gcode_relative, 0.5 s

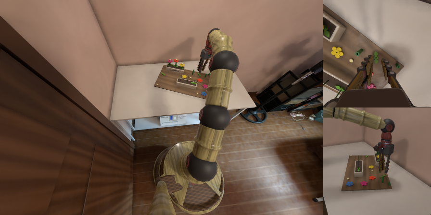R 752 -317 73, -1 -1 -100, 20 -98 0, 26. Camera 45 176 730, 50 -9 -86, -18 -98 0

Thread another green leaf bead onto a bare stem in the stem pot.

G91 G1 X5.8 Y3.3 Z-13.7 A0.0 B0.0 C0.0 S21.4
